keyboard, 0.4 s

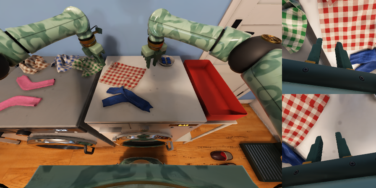R 57 333 441, -3 98 18, 90 -5 44, 30. L -233 338 468, 5 99 14, 81 4 -58, 30. Base. Head 0 54. Camera 1294, 0 81 58, 100 0 0

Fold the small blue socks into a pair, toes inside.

R> d13 r5 s43 k7 q6 l1 L> a13 r4 s33 k6 e11 j3
